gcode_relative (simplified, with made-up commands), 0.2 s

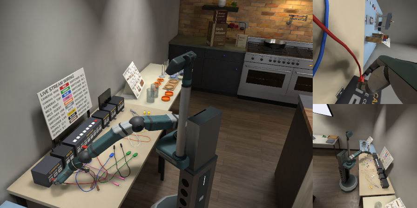R 382 776 900, 72 33 -61, -45 89 -5, 6, tips 16 31 124, 15 60 126, 7 44 63. Base. Camera -810 1146 2043, 62 -62 -48, -70 -72 3

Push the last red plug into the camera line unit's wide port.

G91 G1 X1.7 Y0.4 Z0.1 A-0.1 B0.0 C0.0 S0.0
